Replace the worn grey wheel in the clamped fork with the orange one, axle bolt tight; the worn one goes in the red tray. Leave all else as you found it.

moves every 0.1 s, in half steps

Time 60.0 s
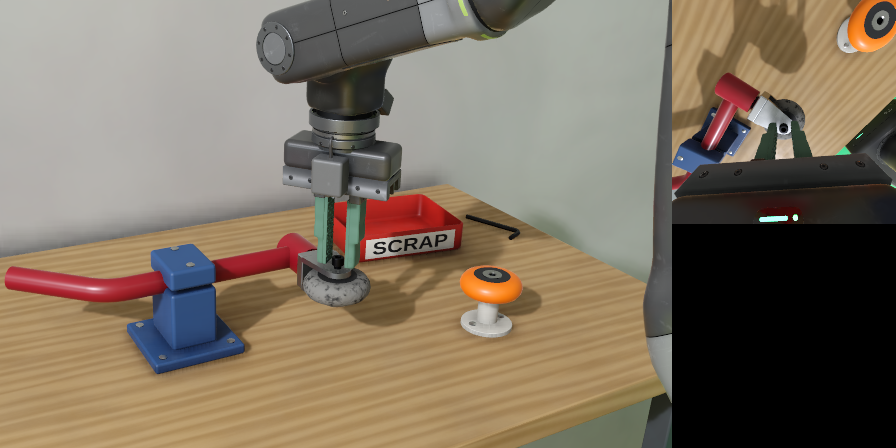C522 R505590451500600500589500454019e554488386

R502498499501620502500
R502498499501620502500
R502500499500618500500
R500500500500618500500
R500500500500612500481
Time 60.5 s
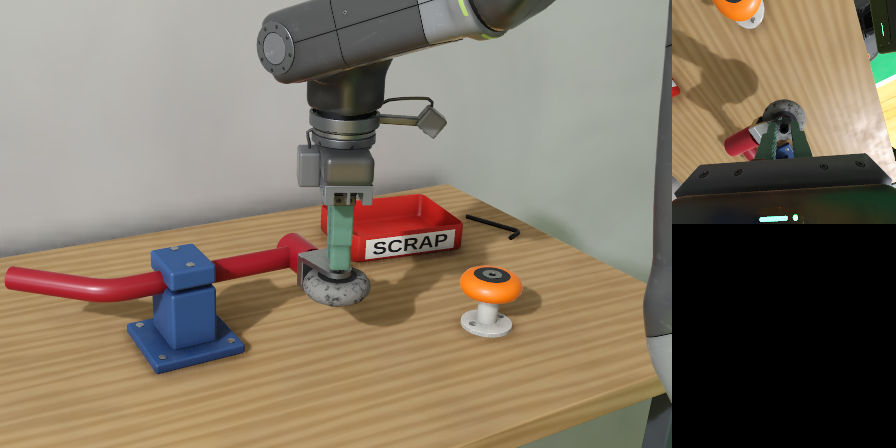C522 R505590451500600500501500400019e554488386

R502498499500572500500
hold
R502498499500504500500
hold
hold
R502498499500450500500
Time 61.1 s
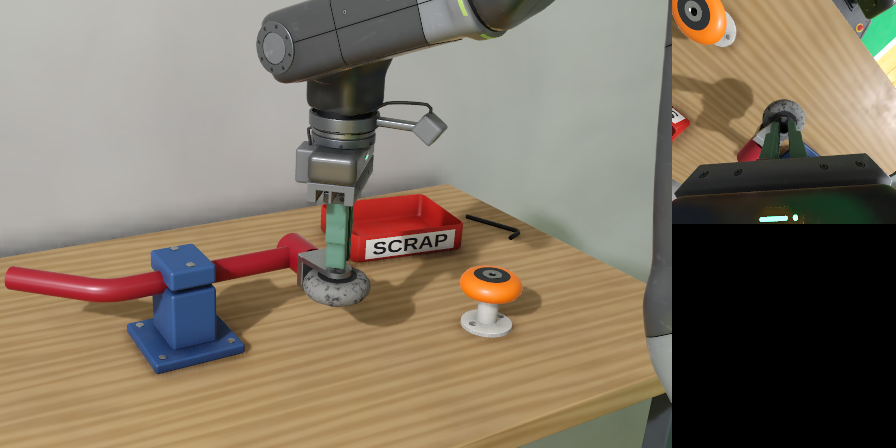C522 R505590451500600500479500402011e554488386

R502498499500402500500
R502498499500382500500
R502498499500382500500
R502498499500380500500
R502498499500380500500
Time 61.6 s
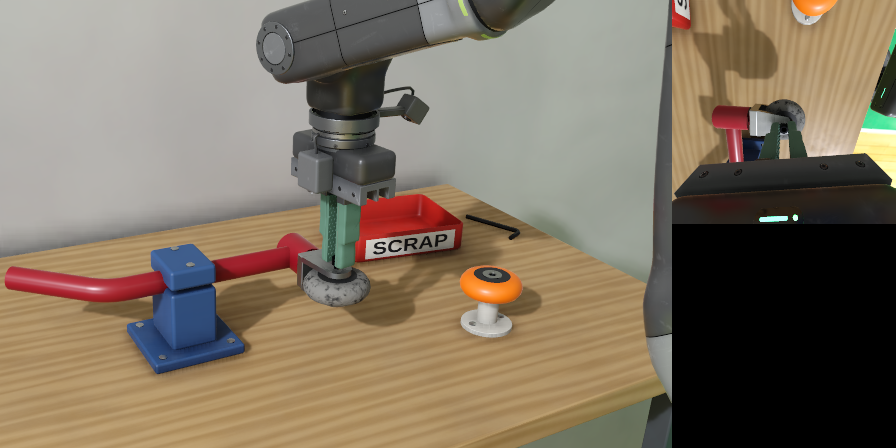C522 R505590451500600500571500430011e554488386

R502498499500380500500
R502496499500380500500
R502496499500382500500
R502496499500382500500
R502496499500380500500
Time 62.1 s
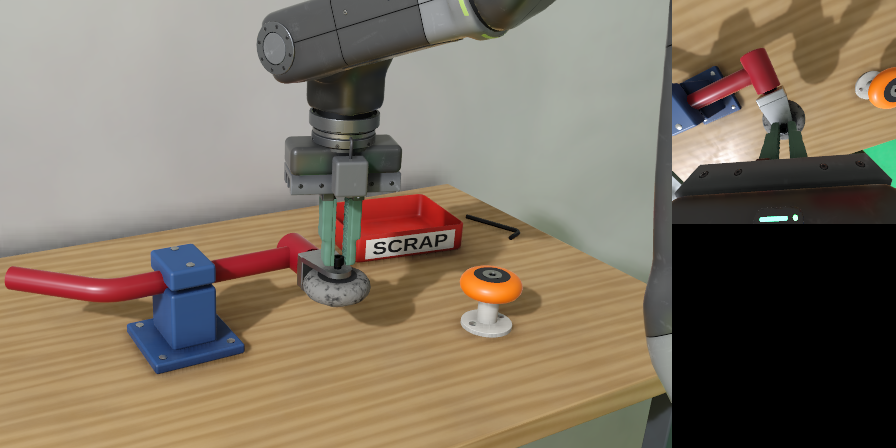C522 R505590451500600500598500520011e554488386

R502496499500380500500
R502496499500380500500
R502496499500380500500
R502496499500380500500
R502496499500380500500
